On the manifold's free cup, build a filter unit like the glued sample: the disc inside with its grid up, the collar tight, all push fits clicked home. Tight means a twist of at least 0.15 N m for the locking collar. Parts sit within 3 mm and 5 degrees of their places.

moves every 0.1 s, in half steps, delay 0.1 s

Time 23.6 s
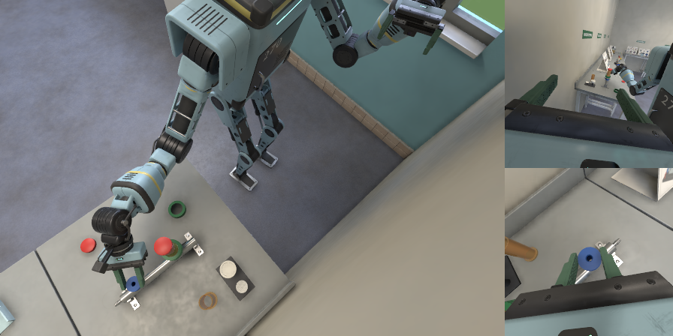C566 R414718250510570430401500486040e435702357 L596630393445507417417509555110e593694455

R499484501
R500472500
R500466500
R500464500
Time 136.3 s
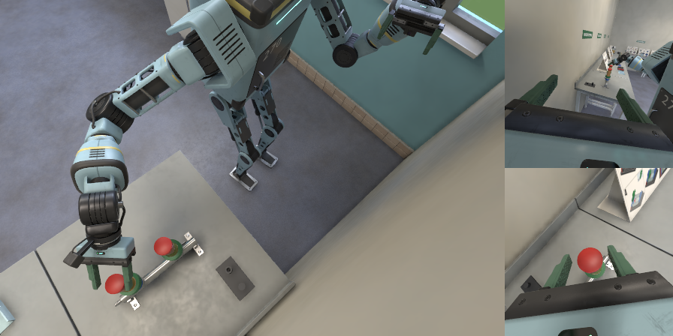C566 R412687250496568427400499505068e398667363 L596631393445507417417509555110e592694455

hold
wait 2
R501490516e494492508
R502474528
R501452540
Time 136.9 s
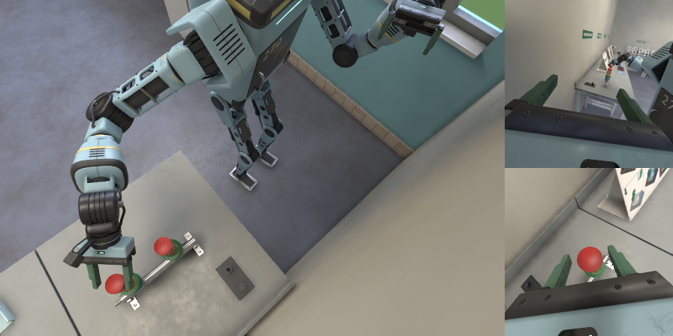C566 R412686252496568427400499505068e397666365 L596631393445507417417509555110e592694455

R501438545
R502430544
R503432538
R502444528
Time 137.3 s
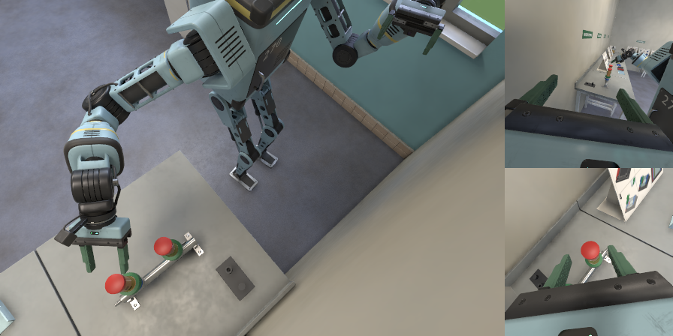C566 R412674260496568427400499505068e395664369 L596631393445506417417509555110e593694455

R502460520
R501478510
hold
hold
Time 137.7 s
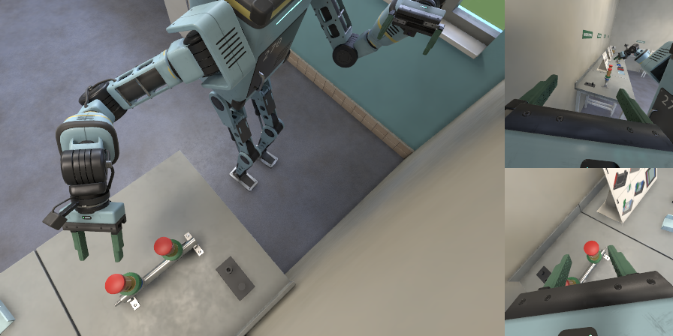C566 R413665265496568427400499505068e394662370 L596631393445507417417509555110e592694455

R500502500
hold
hold
hold
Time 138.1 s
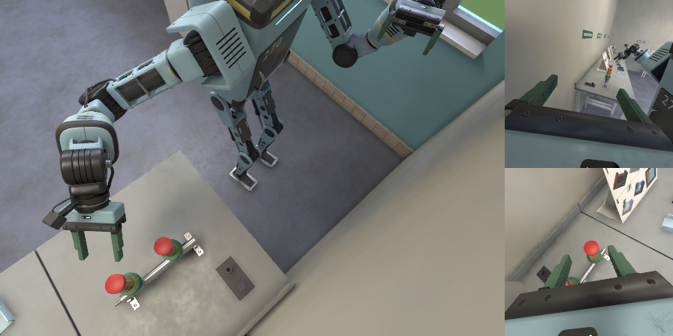C566 R413665265496568427400499505068e394662370 L596631393445507417417509555110e592694455

hold
hold
hold
hold
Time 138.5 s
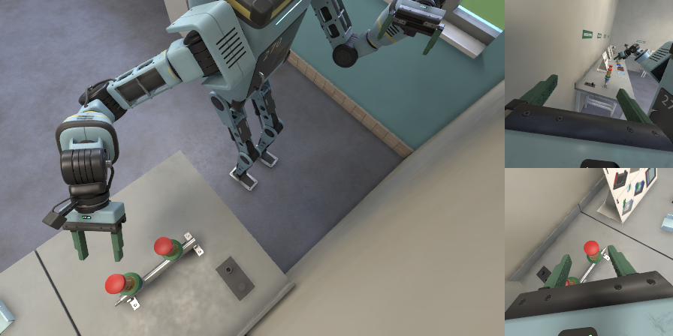C566 R413665265496568427400499505068e394662370 L596631393445507417417509555110e592694455

done
